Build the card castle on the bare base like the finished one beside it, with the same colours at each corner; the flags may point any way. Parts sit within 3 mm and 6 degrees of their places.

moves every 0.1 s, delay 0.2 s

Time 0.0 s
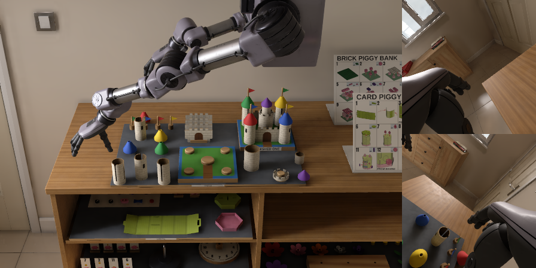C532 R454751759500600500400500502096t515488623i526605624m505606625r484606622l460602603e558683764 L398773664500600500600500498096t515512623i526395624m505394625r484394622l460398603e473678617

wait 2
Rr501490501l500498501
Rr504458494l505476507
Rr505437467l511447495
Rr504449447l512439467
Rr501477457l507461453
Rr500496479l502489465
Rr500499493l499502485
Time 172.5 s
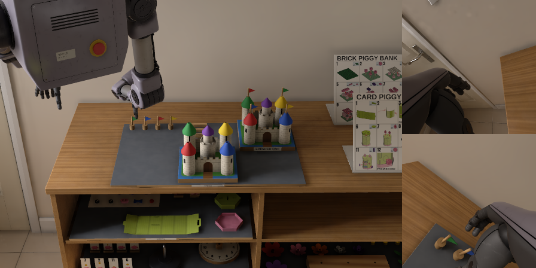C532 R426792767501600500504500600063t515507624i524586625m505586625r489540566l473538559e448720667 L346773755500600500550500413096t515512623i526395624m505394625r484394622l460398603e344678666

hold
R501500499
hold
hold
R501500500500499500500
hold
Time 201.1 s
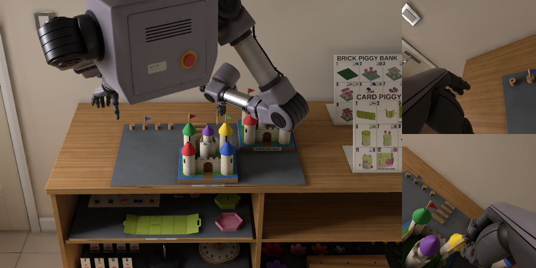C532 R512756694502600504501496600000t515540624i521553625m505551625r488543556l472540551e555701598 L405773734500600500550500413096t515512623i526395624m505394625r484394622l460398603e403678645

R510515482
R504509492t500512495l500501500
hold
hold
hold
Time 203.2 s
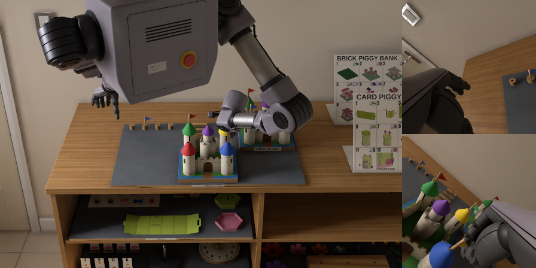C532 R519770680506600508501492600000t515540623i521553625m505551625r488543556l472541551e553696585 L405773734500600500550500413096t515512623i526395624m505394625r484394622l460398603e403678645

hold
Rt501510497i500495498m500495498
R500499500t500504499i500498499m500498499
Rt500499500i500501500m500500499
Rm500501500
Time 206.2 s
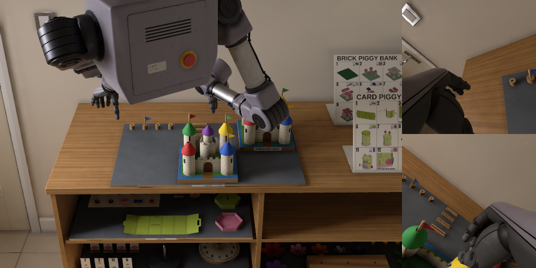C532 R503761714500600500501500600014t515532625i522562626m505561625r489540566l473538559e541713618 L404773734500600500550500413096t515512623i526395624m505394625r484394622l460398603e402678646

B539529499
B545533499
B549537499
B548537499
B546535499
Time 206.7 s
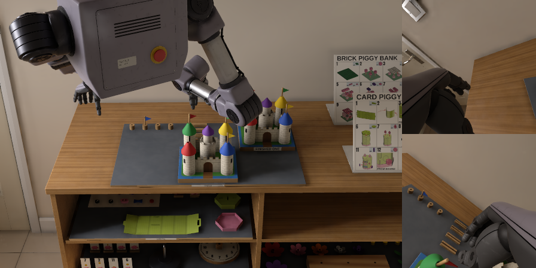C532 R482761723500600500501500600014t515532625i522562626m505561625r489540566l473538559e523713625 L383773744500600500550500413096t515512623i526395624m505394625r484394622l460398603e384678654

B541530499
B533524499
B522517499
B511509500
hold
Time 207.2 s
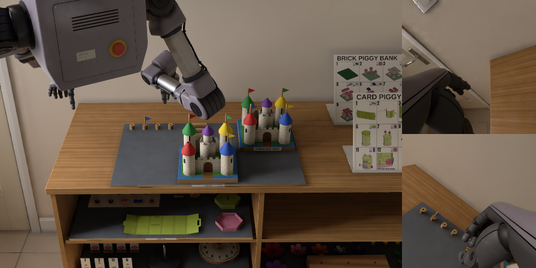C532 R456761734500600500502500600014t515532625i522562626m505561625r489540566l473538559e496713636 L358773755500600500549500413096t515512623i526395624m505394625r484394622l460398603e358678665

hold
hold
hold
hold
hold
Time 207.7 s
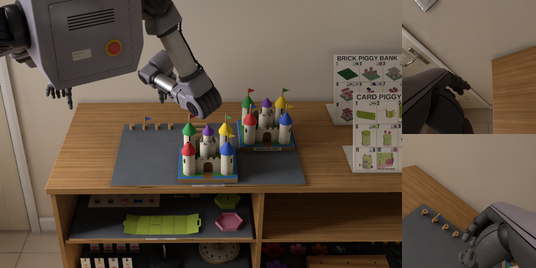C532 R455761735500600500502500600014t515532625i522562626m505561625r489540566l473538559e493713638 L357773755500600500549500413096t515512623i526395624m505394625r484394622l460398603e354678667

R496508508
R491517518
R485525528
R483532535
R481536539
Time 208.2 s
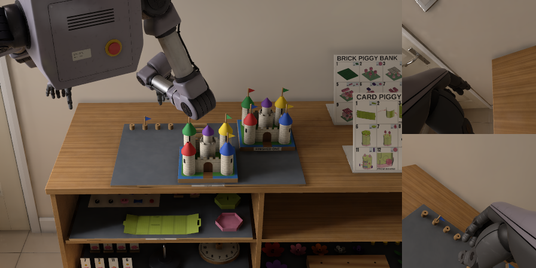C532 R452768742500600500502500600014t515532625i522562626m505561625r489540566l473538559e485717643 L357773755500600500549500413096t515512623i526395624m505394625r484394622l460398603e354678667

R480537540
R480536539
R482533536
R486527529
R489519521
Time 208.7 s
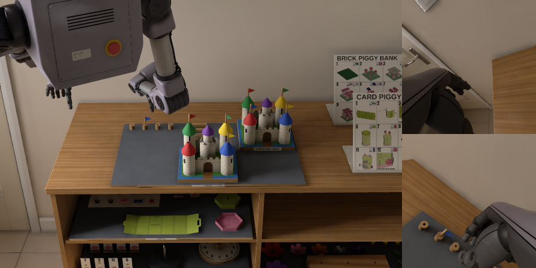C532 R442785761500600499502501600014t515532625i522562626m505561625r489540566l473538559e468721658 L356773755500600500549500413096t515512623i526395624m505394625r484394622l460398603e354678667

R495510510
R499504503
hold
hold
hold
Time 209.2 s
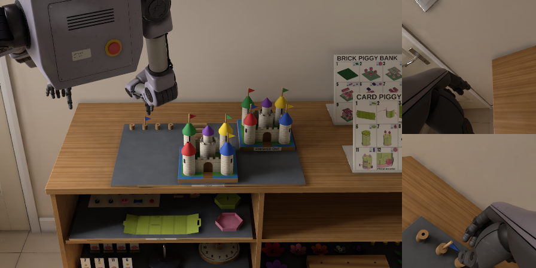C532 R439793768500600500502500600014t515532625i522562626m505561625r489540566l473538559e459719669 L357773755500600500549500413096t515512623i526395624m505394625r484394622l460398603e354678667

hold
R501500500
R502500500
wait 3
R495511504
R492521507500499500500
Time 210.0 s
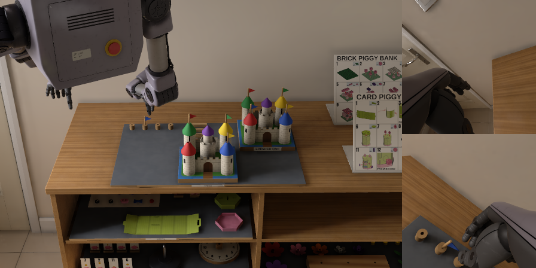C532 R439793768500600500502500600014t515532625i522562626m505561625r489540566l473538559e459719669 L357773755500600500549500413096t515512623i526395624m505394625r484394622l460398603e354678667

R492523506
R497520502
R500513499
hold
hold
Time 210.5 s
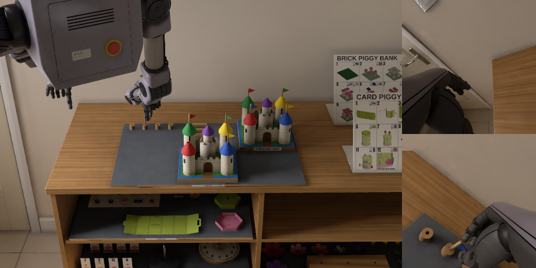C532 R437802770500600500501500600014t515532625i522562626m505561625r489540566l473538559e453717675 L357773755500600500549500413096t515512623i526395624m505394625r484394622l460398603e354678667

hold
Rt500503500i500497500m500499500
Rt500506500i499494500m500495500
Ri499494499
Rt500506499i499493499m500495500
Rt500506500i499494500m500495500
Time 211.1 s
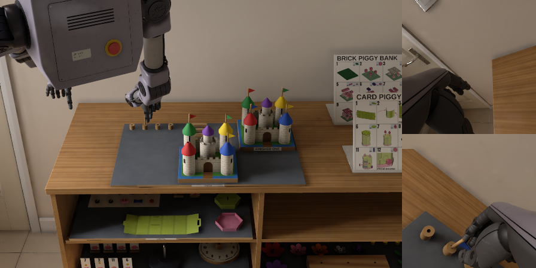C532 R437803770500600500501500600010t515534625i522559626m505560625r489540566l473538559e453717676 L357773755500600500549500413096t515512623i526395624m505394625r484394622l460398603e354678667

Rm500495500
Rt499500500i500499500m500497500
Rt501506497i500496498m500498498r500500499
Rt501512495i500494497m500497497r500500497l500500498
Rt502517493i499492496m500495496
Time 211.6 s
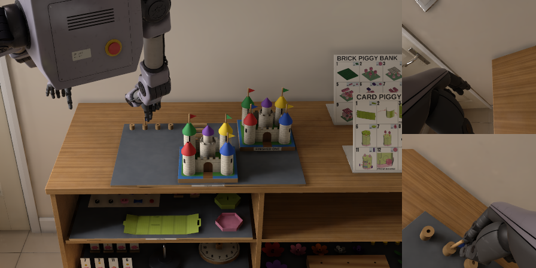C532 R437802770500600500501500600000t515539625i521553626m505553626r489540566l473538559e453717676 L357773755500600500549500413096t515512623i526395624m505394625r484394622l460398603e354678667

R500498500t502515494m500495497r500500497l500500497
R500487500i499491497m500494498r500500497
R501475499l500500498
R505465490500503500500i499490496r500500497l500500498
R511460478500507499500
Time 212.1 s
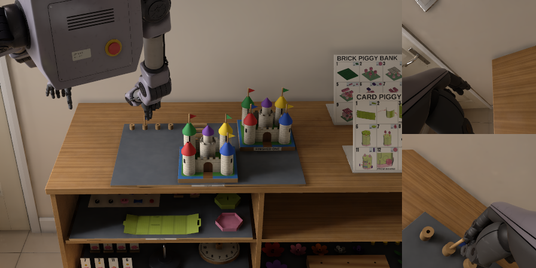C532 R437800770500600500501500600000t515542624i521553625m505553624r489540562l473538556e454718674 L356773755500600500549500413096t515512623i526395624m505394625r484394622l460398603e354678667

R517465465500511499500r500501497l500501498
R521474458501514500500
R524480453501516500500r500501498l500501498
R525483451500517499500
R524485452500516499500m500495497r500501499l500501498
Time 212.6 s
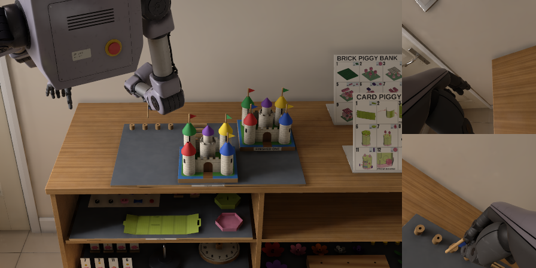C532 R443782757500600501516499599000t515541624i521553625m505553625r488541558l473539553e466721656 L357773755500600500549500413096t515512623i526395624m505394625r484394622l460398603e354678667

R524485451500516499500
R525486451500516499500
R525486452500516499500
R525486452500516498500
R524486452500516498500
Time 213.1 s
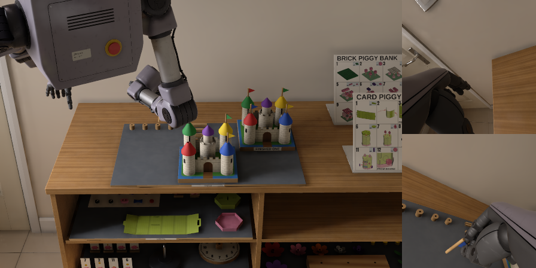C532 R458772728502600502547497588000t515541624i521553625m505553625r488542556l472540551e477718627 L357773755500600500549500413096t515512623i526395624m505394625r484394622l460398603e354678667

R524486452500516499500
R525486451500517499500
R525486452500517498500
R524486452500516498500
R523489454500515499500
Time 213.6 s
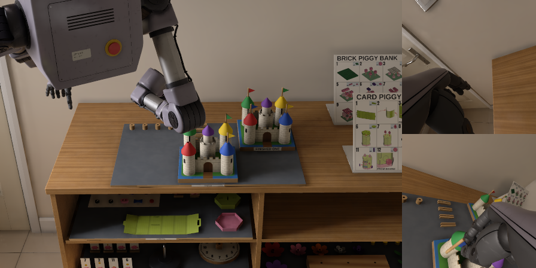C532 R469765704504600502569496572000t515541624i521553625m505553625r488542556l472540551e481710610 L357773755500600500549500413096t515512623i526395624m505394625r484394622l460398603e354678667

R522494456500515499500
R517502466499511499500
R511509478499507499500
R506508490500504499500
hold
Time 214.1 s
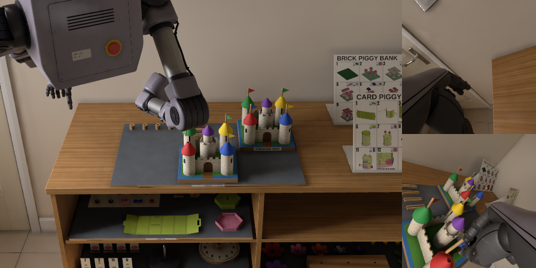C532 R481761681507600500585494552000t515541624i521553625m505553625r488542556l472540551e483698592 L357773755500600500549500413096t515512623i526395624m505394625r484394622l460398603e354678667

R500500500
hold
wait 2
R499500500
hold
R499500500
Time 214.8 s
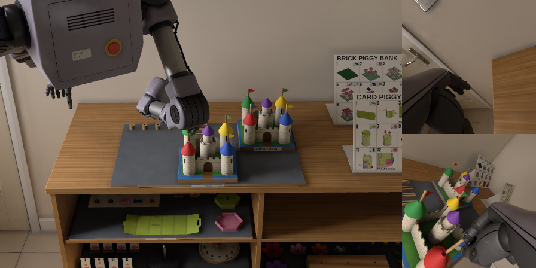C532 R482763678508600500587493549000t515541624i521553625m505553625r488542556l472540551e483696591 L357773755500600500549500413096t515512623i526395624m505394625r484394622l460398603e354678667

hold
hold
R500501500
R499503500500500498500
R499505500
R499506499
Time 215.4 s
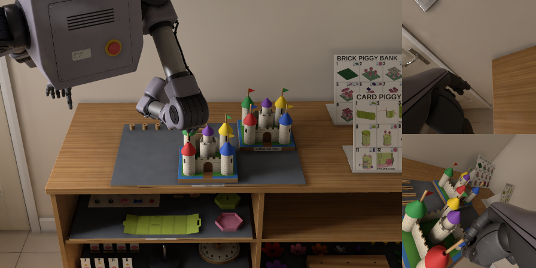C532 R482763678508600500587493549000t515541624i521553625m505553625r488542556l472540551e482697590 L357773755500600500549500413096t515512623i526395624m505394625r484394622l460398603e354678667

R501505500501500499500
R500505500
R500506500
R500506500
R500506500
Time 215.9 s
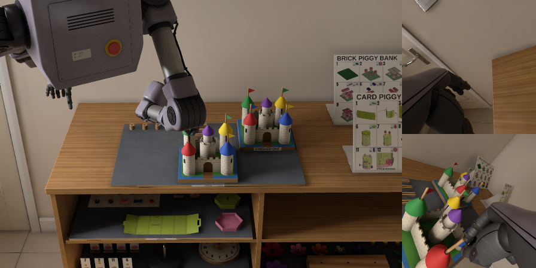C532 R482766678510599501587491548000t515541624i521553625m505553625r488542556l472540551e481698591 L357773755500600500549500413096t515512623i526395624m505394625r484394622l460398603e354678667

R500505500
R500505500
R500506500
R500506500
hold
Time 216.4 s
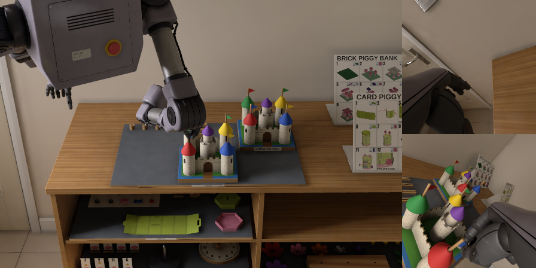C532 R482769678510599501587491548000t515541624i521553625m505553625r488542556l472540551e481698591 L357773755500600500549500413096t515512623i526395624m505394625r484394622l460398603e354678667

R500501500
hold
Rt503514495i499490496m500496498r500501499
Rt503512495
R500500500t501506498i500496498m500498499
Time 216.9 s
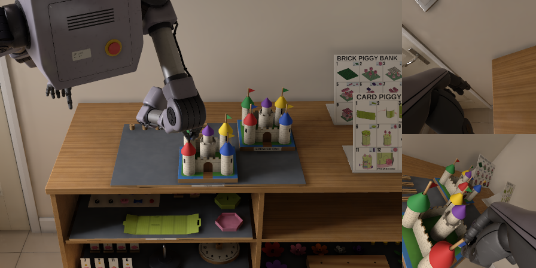C532 R482770678510599501587491548000t515541624i521553625m505553625r488543556l472540551e481699592 L357773755500600500549500413096t515512623i526395624m505394625r484394622l460398603e354678667

R500499500t499500500i500501500m500500499r500499501
Rm500501500
Rt500499500m500501500
Ri500501500m500501500
Rt500498500i500502500m500502500
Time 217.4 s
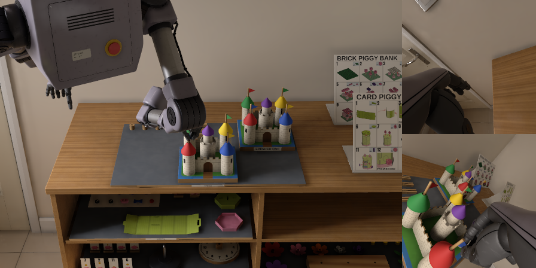C532 R482770678510599501587491548000t515540624i521554626m505554625r488542557l472540551e481699592 L357773755500600500549500413096t515512623i526395624m505394625r484394622l460398603e354678667

Rt500494500i501506500m500505500r500500501l500499501
Rt500493500i501506500m500506500r500499505l500499504
Rt500495500r500499505l501498505
Rt500499500i500501500m500501501r500499506l500498505
R500492500t500497500i500503500m500503501r500499505l500499504
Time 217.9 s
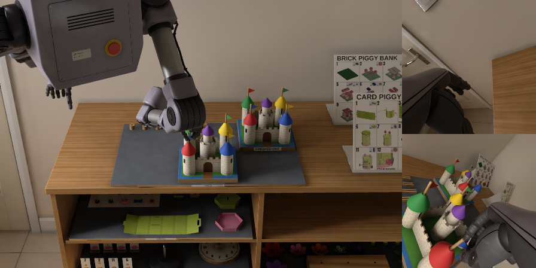C532 R482770678510599501587491548011t515534624i522560625m505560625r488541560l473539553e481699592 L357773755500600500549500413096t515512623i526395624m505394625r484394622l460398603e354678667

R500480500t500494500i501506500m500506500l500500503
R496470508500500501500t500490500i501509500m500509500
R491466520499500502500t500489500i501511500m500511500r500500501l500500501
R486470534499500503500t500489500i501511500m500511500
R481479545500500504500t500489500i501511500m500511500
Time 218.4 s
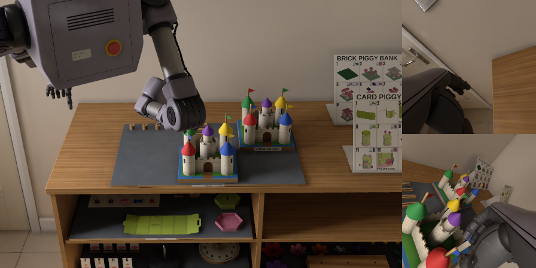C532 R481760680509600501587492548027t515526624i522568625m505568625r489540565l473538559e481698591 L357773755500600500549500413096t515512623i526395624m505394625r484394622l460398603e354678667

R478486549500500504500t500488500i501511500m500511500
R479490547499500504500t500492500
R483493540499500503500
R487495531500500502500
R492497517
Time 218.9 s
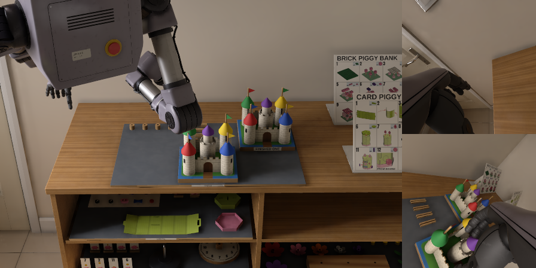C532 R470751704502600500587499549058t515510624i524584625m505584625r489540566l473537559e478713613 L356773755500600500549500413096t515512623i526395624m505394625r484394622l460398603e354678667

hold
hold
hold
R500500500500500501500
hold
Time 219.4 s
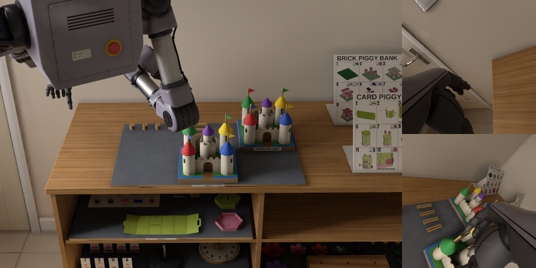C532 R468750710501600500587500548059t515510624i524584625m505584625r489540566l473537559e476717623 L357773755500600500549500413096t515512623i526395624m505394625r484394622l460398603e354678667

hold
hold
hold
hold
hold
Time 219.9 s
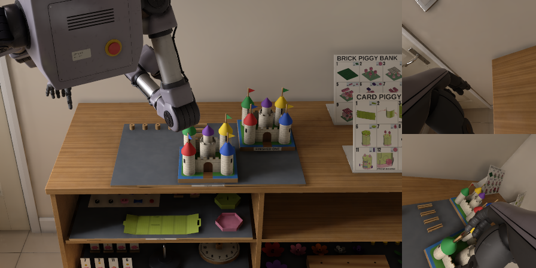C532 R468750710500600500587500548059t515510624i524584625m505584625r489540566l473537559e476717623 L357773755500600500549500413096t515512623i526395624m505394625r484394622l460398603e354678667

hold
hold
hold
hold
hold
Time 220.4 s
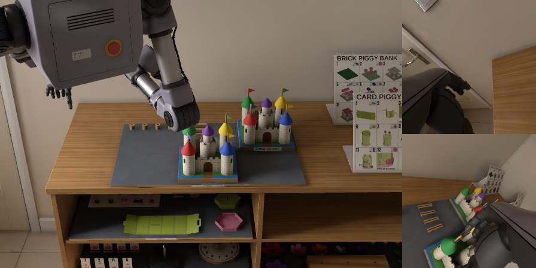C532 R468750710500600500587500548059t515510624i524584625m505584625r489540566l473537559e476717623 L357773755500600500549500413096t515512623i526395624m505394625r484394622l460398603e354678667

done
